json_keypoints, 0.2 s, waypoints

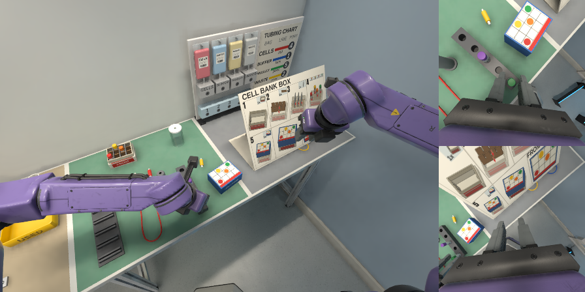R 485 -299 233, 42 -5 -91, -13 -99 0, 28. L 408 21 70, 36 -25 -90, -56 -83 0, 30. Base. Camera 129 -9 624, 66 -8 -75, -11 -99 0
{"right": {"points": [434.7, -292.1, 341.4, 488.1, -274.7, 232.6, 482.0, -322.4, 232.6]}, "left": {"points": [365.0, 51.1, 178.1, 394.6, 0.8, 70.4, 422.3, 42.0, 70.2]}, "base": [0.0, 0.0, 0.000]}

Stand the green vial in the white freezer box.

{"right": {"points": [434.4, -291.9, 341.5, 487.8, -274.6, 232.7, 481.8, -322.3, 232.8]}, "left": {"points": [363.8, 51.5, 173.9, 393.5, 1.1, 66.2, 421.2, 42.3, 66.0]}}
